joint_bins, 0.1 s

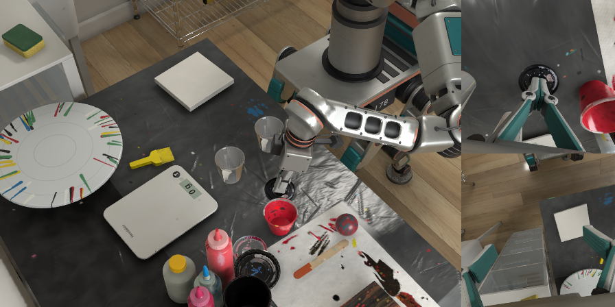R joints 154 39 -99 105 -93 124 -156, 473 -199 351, 0 0 -100, 0 100 0, 144. L joints 63 53 -37 106 111 -121 38, 613 365 20, 16 -13 -98, 64 77 0, 0. Torso joints 158. Camera 1176 1053 1235, -34 -53 -78, -81 58 -5

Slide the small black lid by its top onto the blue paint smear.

128 128 128 128 128 128 128 255 125 130 128 134 128 130 131 0 128
